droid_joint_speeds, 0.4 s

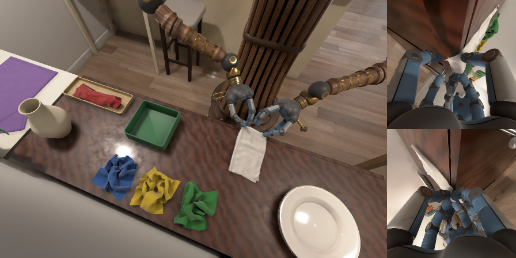R joints 54 69 -137 125 -23 -45 -23, 560 -22 23, 66 55 -52, -74 60 -31, 8, tips 0 -15 176, 13 -1 176, -1 13 176, -10 0 174. L joints 93 45 -138 123 7 -26 -89, 542 57 2, 66 -59 -47, 75 57 34, 65, tips 0 42 179, 42 0 179, 0 -42 179, -42 0 179. Torso joints 354. Base. Camera 1036 -112 745, -44 -15 -88, -35 93 2

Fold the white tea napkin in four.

[0.00, 0.00, 0.00, 0.00, 0.00, 0.00, 0.00, 1.00, 0.000, 0.000, 0.000, 0.000, 0.000, 0.000, 0.000, 0.000, 0.000, 0.000, 0.000, 0.000, -0.13, -0.03, 0.12, -0.06, 0.05, -0.03, 0.01, 0.69, 0.000, -0.008, 0.000, -0.007, 0.000, 0.000, 0.000, 0.008, 0.000, 0.008, 0.000, 0.000, 0.000, 0.000, 0.000, 0.000]
